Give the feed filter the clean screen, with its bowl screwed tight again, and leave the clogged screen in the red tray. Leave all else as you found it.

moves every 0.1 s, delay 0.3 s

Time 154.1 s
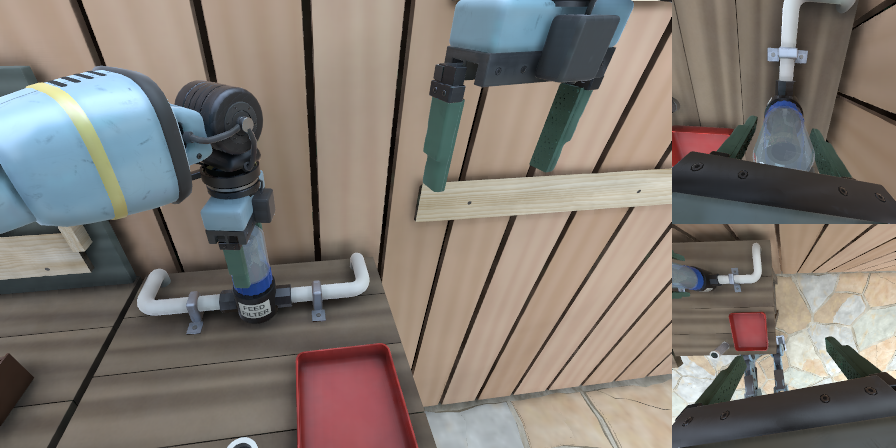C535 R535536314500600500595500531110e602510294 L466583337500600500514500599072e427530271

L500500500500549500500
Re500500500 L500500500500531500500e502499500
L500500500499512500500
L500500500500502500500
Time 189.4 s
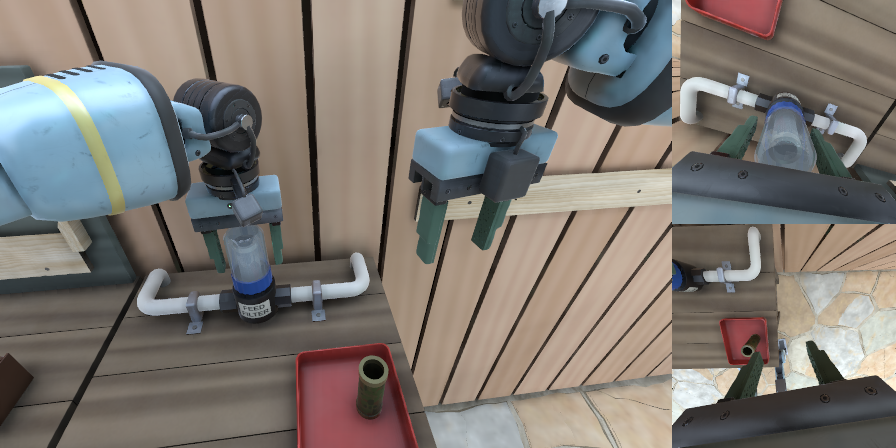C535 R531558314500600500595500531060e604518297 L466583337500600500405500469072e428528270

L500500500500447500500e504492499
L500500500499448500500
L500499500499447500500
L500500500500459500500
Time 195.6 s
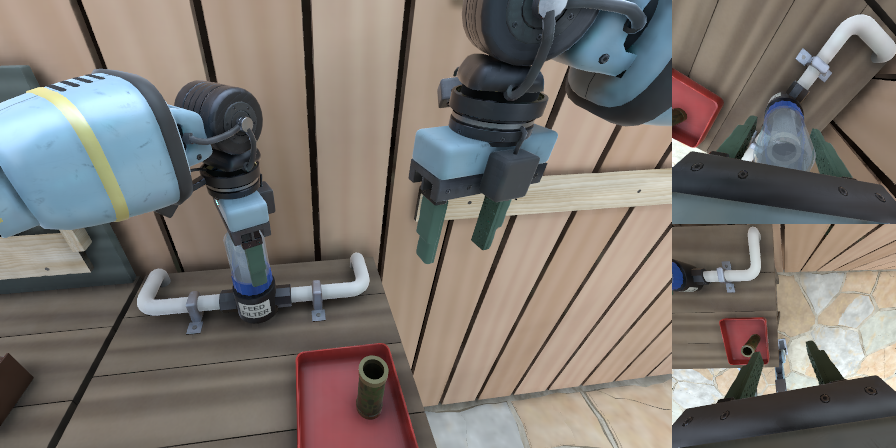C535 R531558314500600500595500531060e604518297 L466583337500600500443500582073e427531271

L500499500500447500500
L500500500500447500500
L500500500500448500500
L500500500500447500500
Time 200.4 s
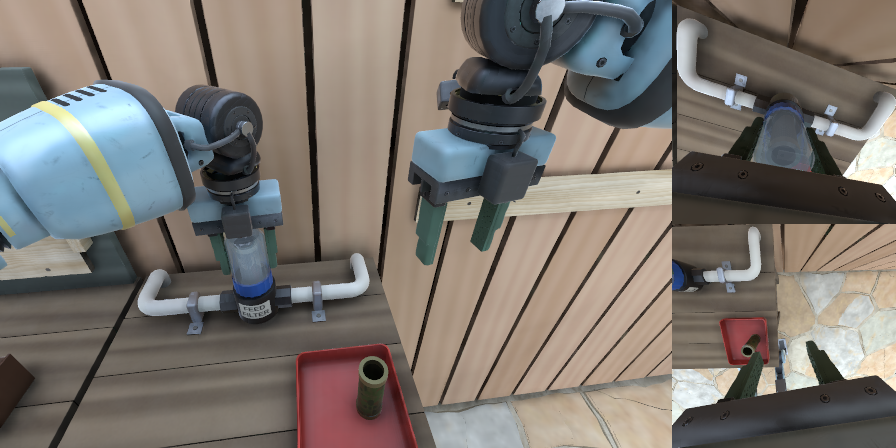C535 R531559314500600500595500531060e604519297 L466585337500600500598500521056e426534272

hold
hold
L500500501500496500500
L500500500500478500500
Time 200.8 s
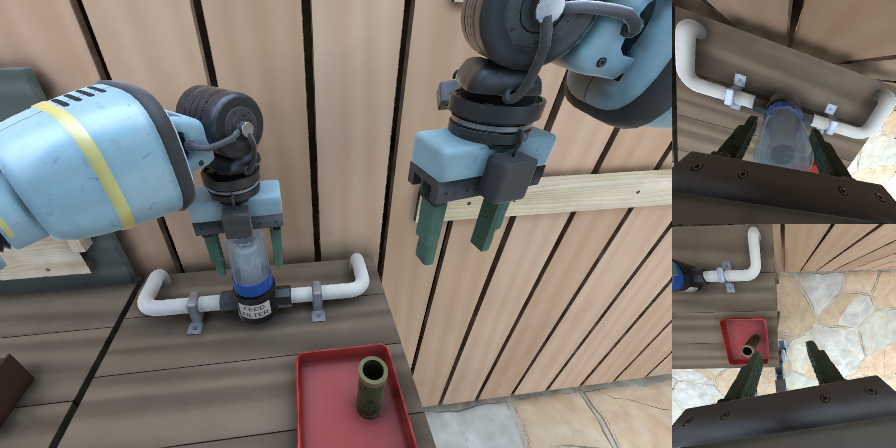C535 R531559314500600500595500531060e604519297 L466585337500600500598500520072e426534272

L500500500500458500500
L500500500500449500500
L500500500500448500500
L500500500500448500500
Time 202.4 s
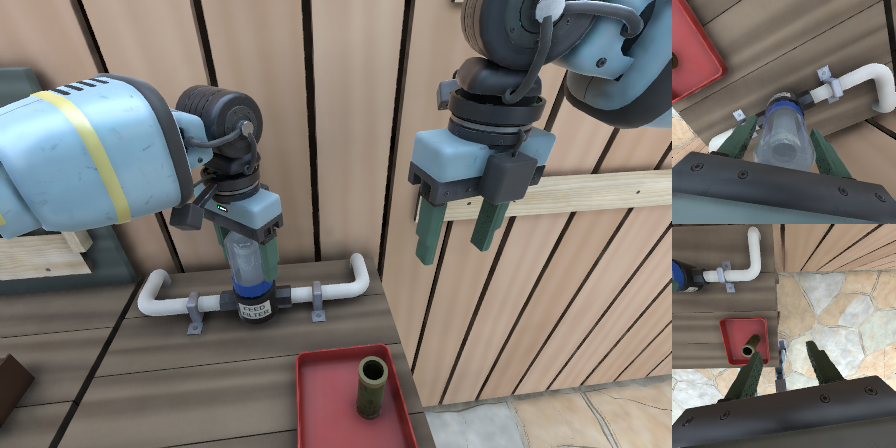C535 R531559314500600500595500531060e604519297 L466585337500600500411500545072e427531271

L500499500500448500500
L500500500500447500500
L500500500500447500500
L500500500500447500500
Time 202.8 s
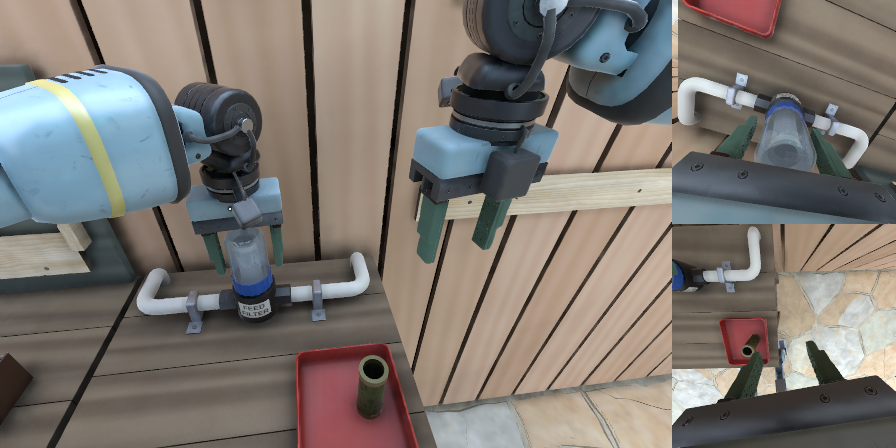C535 R531558314500600500595500531060e604518297 L466584337500600500405500470072e427528270

L500500500499447500500
L500500500499448500500
L500500500500451500500
L500500500500469500500
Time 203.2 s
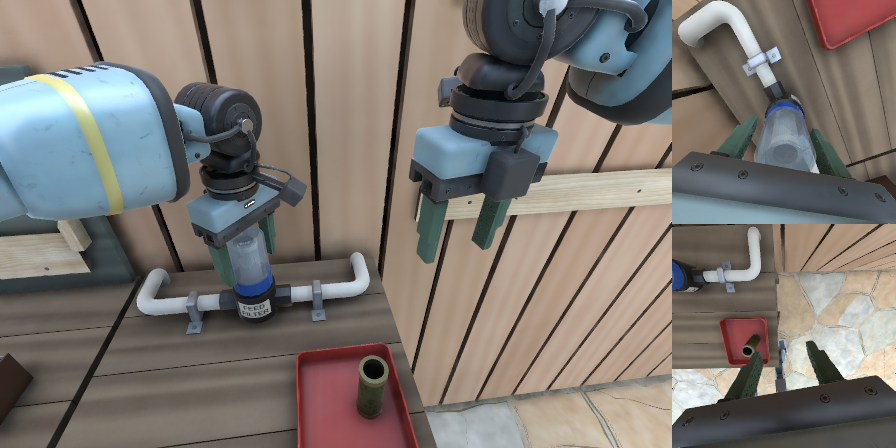C535 R531558314500600500595500531060e604518297 L466584337500600501455501411072e428526270

hold
hold
L500500500500500500500
hold
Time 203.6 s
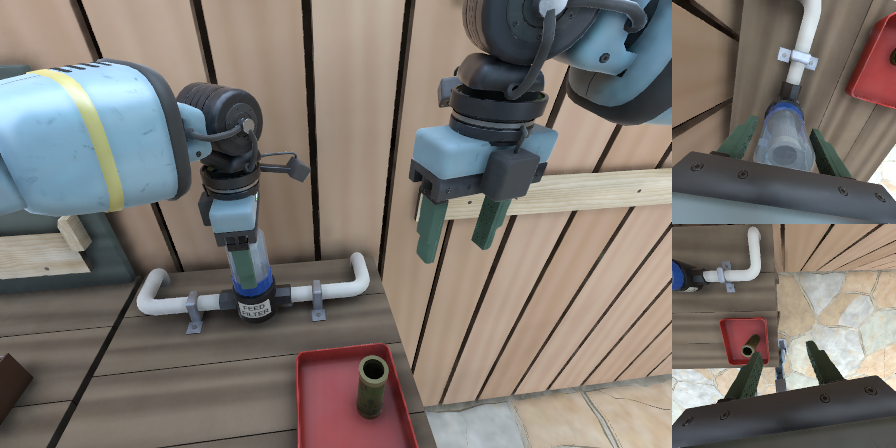C535 R531558314500600500595500531060e604518297 L466584337500600500518500402072e429524270

hold
L500500500500500500460
L500500500500500500460
L500500500500500500460
L499500501500500500460
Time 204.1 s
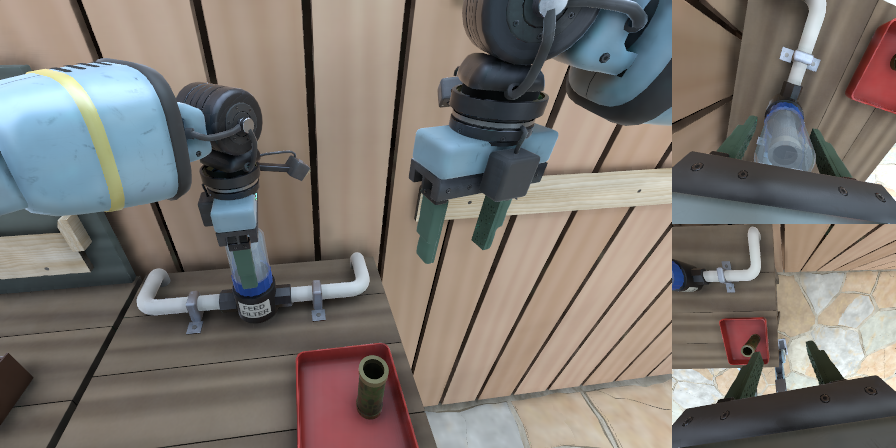C535 R531558314500600500595500531060e604518297 L466584337500600500519500402072e429525270

L500500500500504500490
L500500500500523500490
L500500501500543500490e499502499
L499500501500553500500
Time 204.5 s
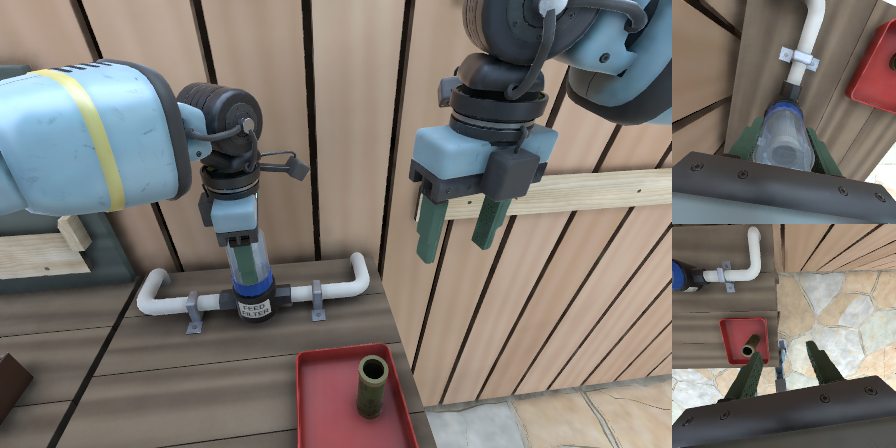C535 R531558314500600500595500531060e604518297 L467584337500600500519500402056e429525270

L500500501501555500500
L500500501501555500500
L500500501500555500500
L500500502500555500500
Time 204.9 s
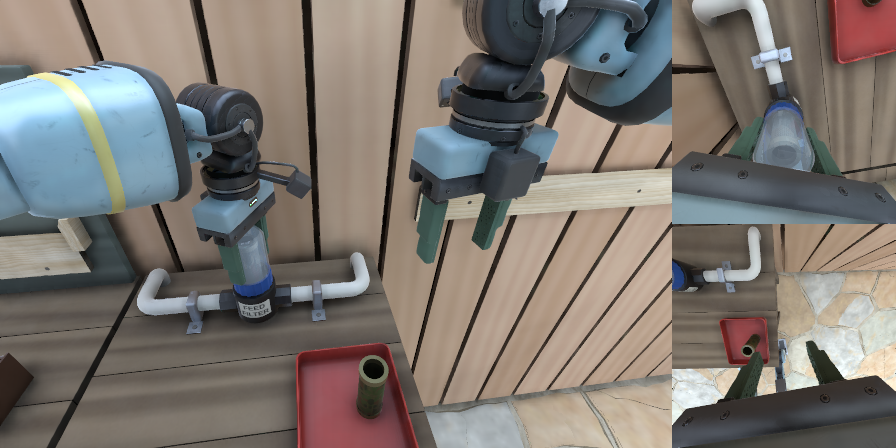C535 R531558314500600500595500531060e604518297 L466584337500600500457500410056e429526270

L500500502500555500500
L500500502500556499500
L501500502500555499500
L501500502500555499500e500502500
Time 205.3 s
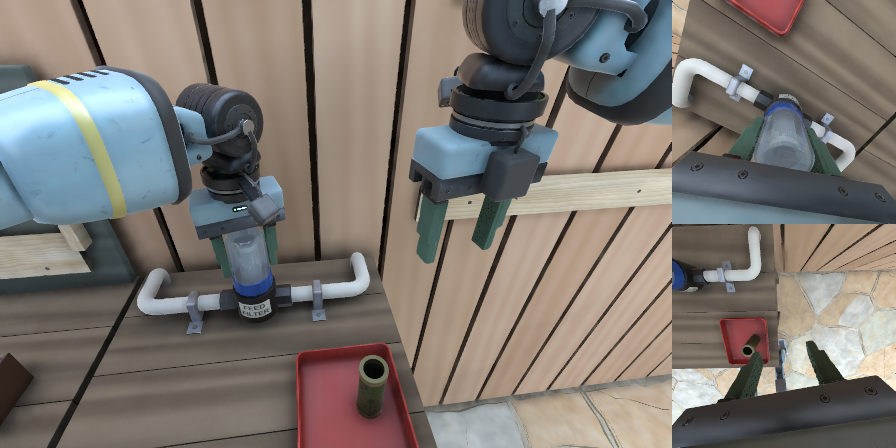C535 R531558314500600500595500531060e604518297 L466584336500600500405500469056e428528271

L501500502500555499500
L501500502500556499500
L502500502500556499500
L502500502500555499500
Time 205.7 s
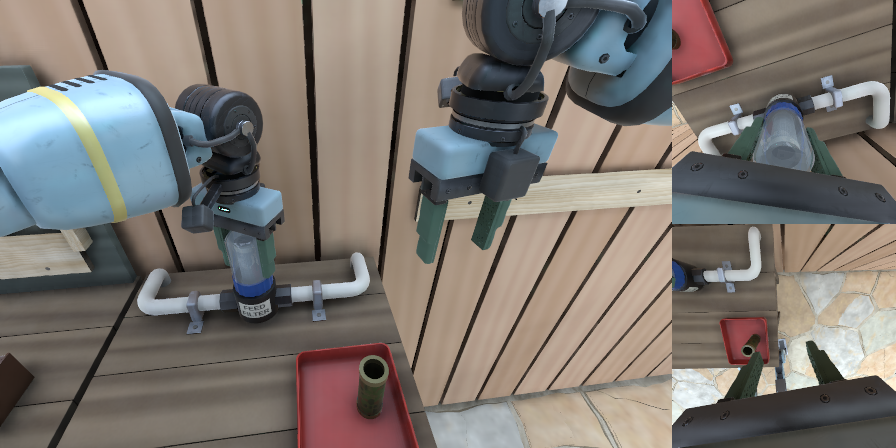C535 R531558314500600500595500531060e604519297 L466584337499600500412500548056e427530271

L502500501500555499500
L502500501500555499500
L502500501500555500500
L502500501500555500500
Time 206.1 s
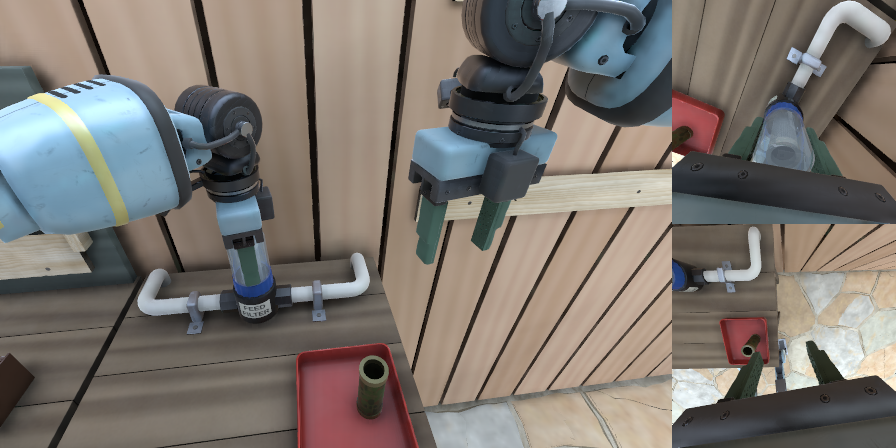C535 R531558314500600500595500531060e604519297 L466585337499600500476500597056e426532271

L502500500499554500500
L502500500499544500500
L502500500499533500500
L502500500500528500500
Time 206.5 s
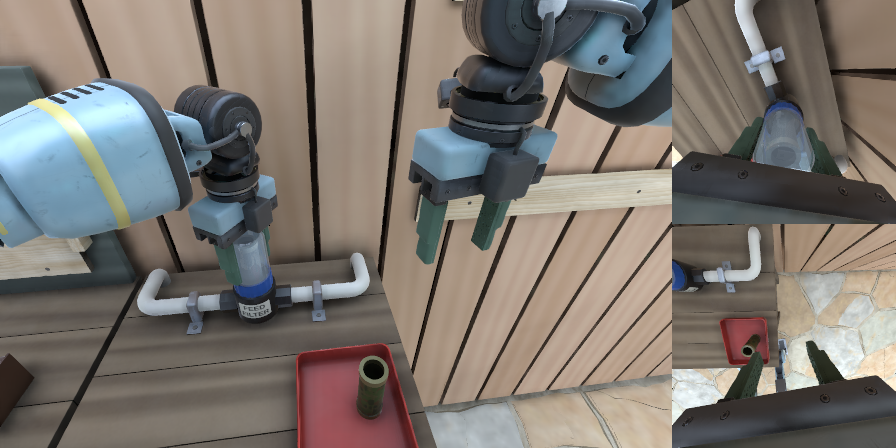C535 R531558314500600500595500531060e604519297 L466585337500600500554500584056e426533271

L502500500500527500500
L502500499499527500500e502499500
L502500499500526500500
L501500499500517500500
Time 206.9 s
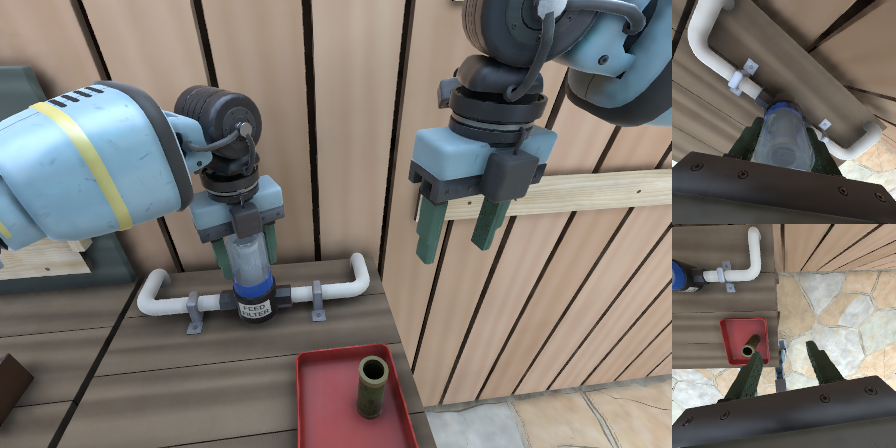C535 R531558314500600500595500531060e604519297 L466585337500600500588500548056e426535271

L501500500500508500500
hold
hold
L501500500500505500529
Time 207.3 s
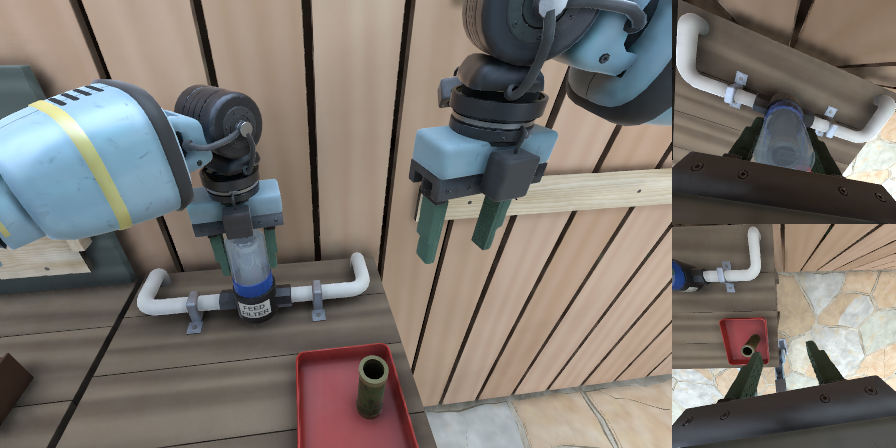C535 R531558314500600500595500531060e604518297 L466585337500600500597500525056e426534271

hold
hold
hold
L500498500
L500490500
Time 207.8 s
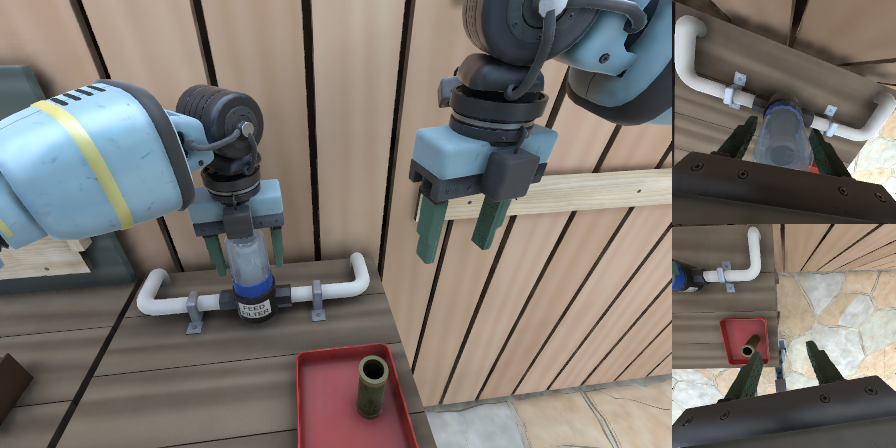C535 R531558314500600500595500531060e604518297 L467584337500600500598500522079e426534271

L500479500
L500470500
L500465500
L500463499
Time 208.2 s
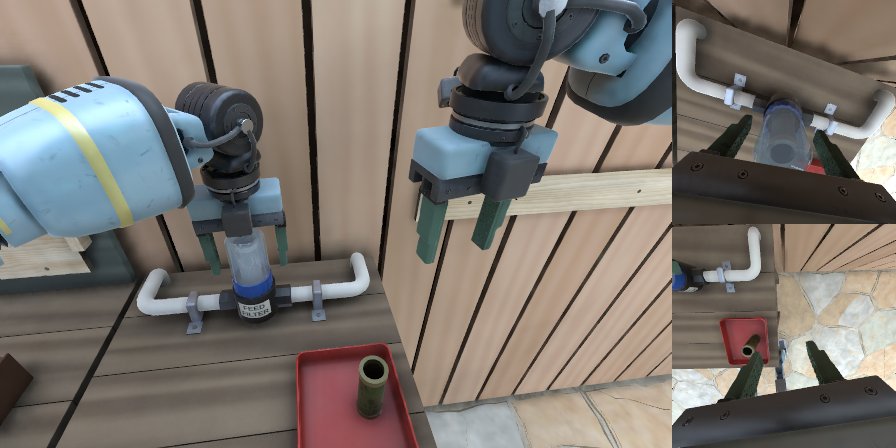C535 R531558314500600500595500531060e604518297 L467583337500600500598500520085e426533271

L498464497
L491469488
L483476477
L476486467
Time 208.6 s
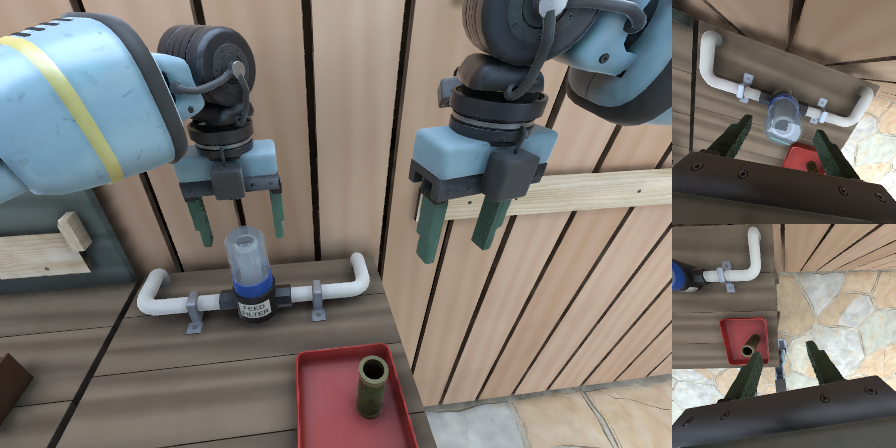C535 R531558314500600500595500531060e604518297 L466569337500600500598500520085e429527270

L473493461e449493479
L471497459e450494475
L471497459
L471497459
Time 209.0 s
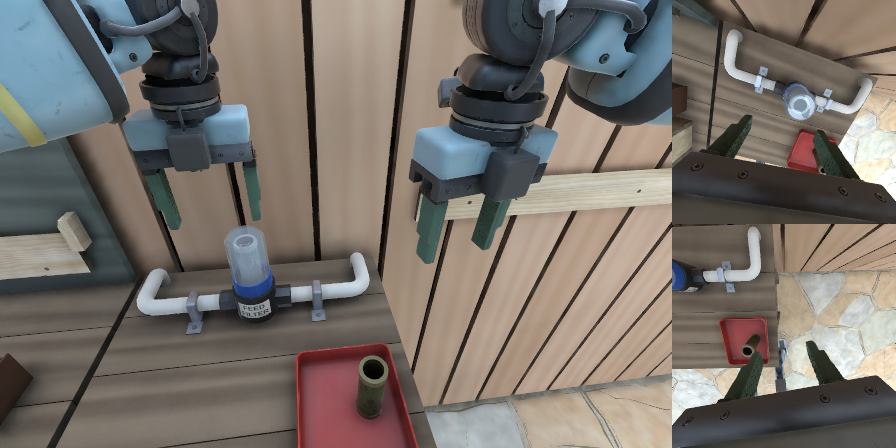C535 R531558314500600500595500531060e604518297 L460558328500600501598500520085e418521266

L472497460
L473497461
L475497465
L481498472
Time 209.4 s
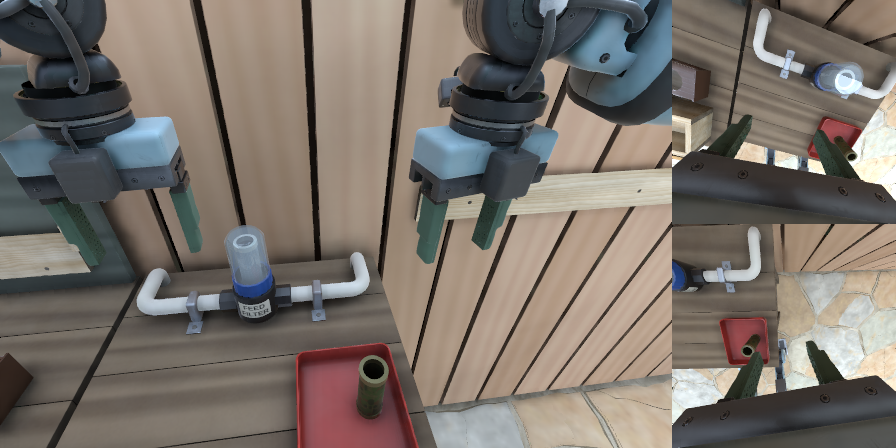C535 R531558314500600500595500531060e604518297 L448556310500600501598500520085e398519254

L487499481e486498483
L493500491e494498492
hold
L500500500
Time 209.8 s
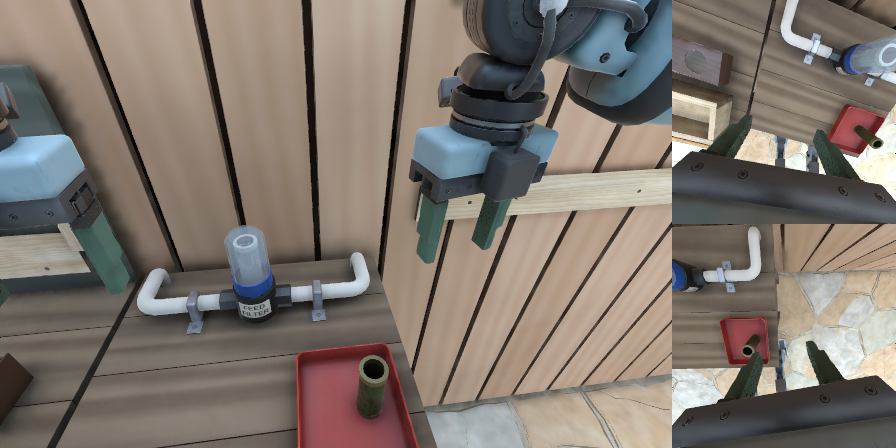C535 R531558314500600500595500531060e604518297 L437555296500600501598500520085e385520243

hold
hold
hold
hold
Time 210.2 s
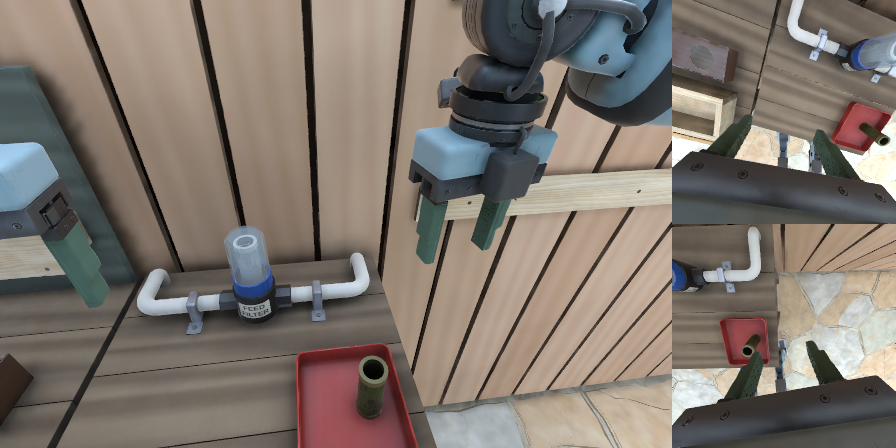C535 R531558314500600500595500531060e604518297 L435555293500600500598500520085e383520241

hold
hold
hold
hold
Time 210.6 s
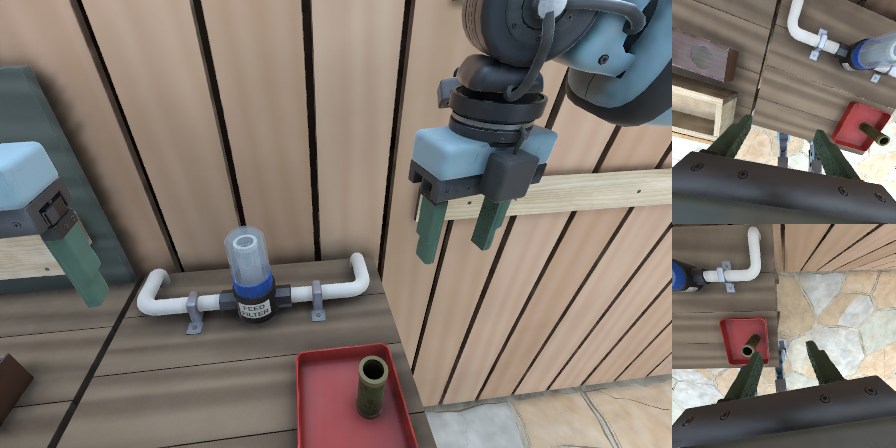C535 R531558314500600500595500531060e604518297 L435555293500600500598500520085e383520241

hold
hold
hold
hold
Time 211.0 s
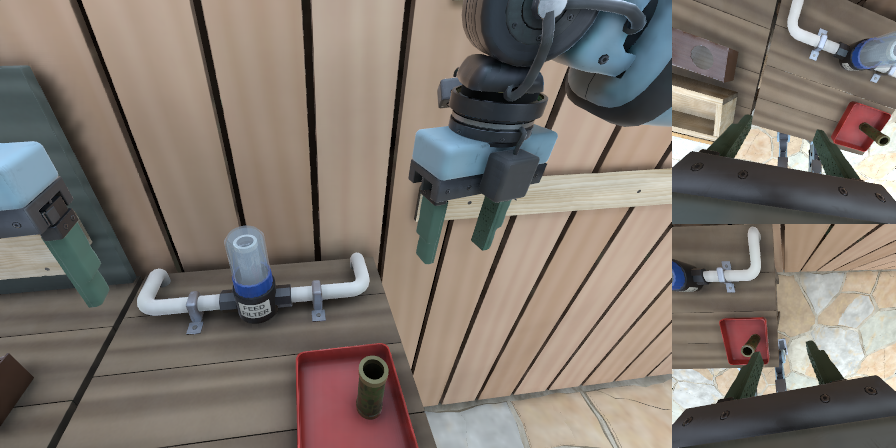C535 R531558314500600500595500531060e604518297 L435555293500600500598500520085e383520241

done
